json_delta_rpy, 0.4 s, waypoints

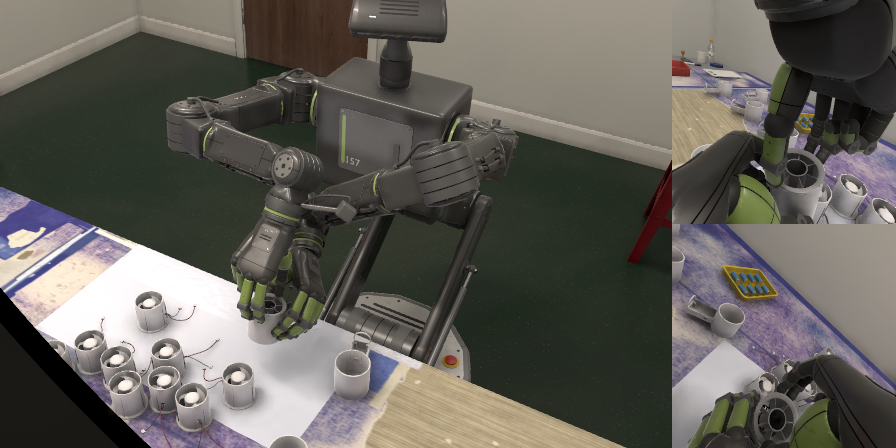R 539 31 151, 1 -5 -100, 100 0 1, 51, tips 15 13 124, 23 79 125, 7 80 125, -10 40 66, -21 39 60. L 536 32 105, 77 -25 -59, -42 -90 -16, 51, tips 21 -11 125, 22 -79 126, 4 -76 127, -13 -66 122, -28 -67 109. Camera 1228 526 941, -71 -38 -60, -49 87 2

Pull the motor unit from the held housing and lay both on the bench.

{"right": {"position": {"x": 0.7, "y": -0.8, "z": -3.1}, "rotation": {"roll": -0.2, "pitch": -0.3, "yaw": 0.0}, "grip": 0.36, "thumb": {"thumb_x": -0.1, "thumb_y": 5.5, "thumb_z": -0.1}, "index": {"index_x": 0.0, "index_y": -5.0, "index_z": 0.0}, "middle": {"middle_x": 0.0, "middle_y": -4.9, "middle_z": -0.5}, "ring": {"ring_x": 0.0, "ring_y": 0.0, "ring_z": 0.1}, "little": {"little_x": 0.5, "little_y": 0.1, "little_z": -0.6}}, "left": {"position": {"x": -1.1, "y": 0.5, "z": 1.7}, "rotation": {"roll": -0.1, "pitch": 0.1, "yaw": -0.1}, "grip": 0.37, "thumb": {"thumb_x": 1.8, "thumb_y": -57.0, "thumb_z": -23.0}, "index": {"index_x": -1.4, "index_y": 34.8, "index_z": -10.1}, "middle": {"middle_x": 0.7, "middle_y": 21.9, "middle_z": -7.4}, "ring": {"ring_x": 0.9, "ring_y": 6.5, "ring_z": -2.0}, "little": {"little_x": -0.1, "little_y": 0.1, "little_z": 0.0}}}
